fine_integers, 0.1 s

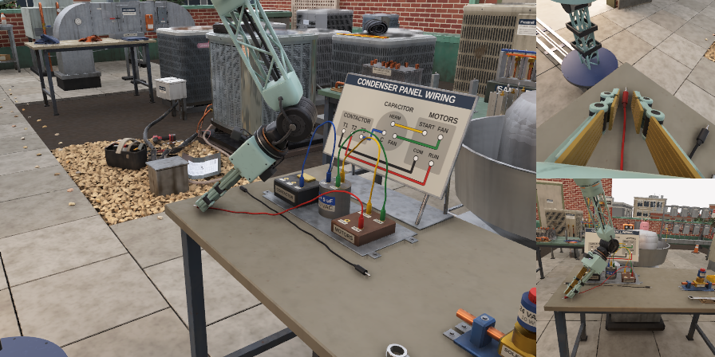R 615 -310 30, -41 58 -70, 81 58 0, 26. Base. Camera 105 -1343 535, 52 77 -36, 83 -56 -1
61452,-30993,3000,-10977,-21311,-4585,2580,0,0,0

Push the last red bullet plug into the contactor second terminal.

61497,-30957,2629,-11020,-21384,-4561,2579,-5,-1,1
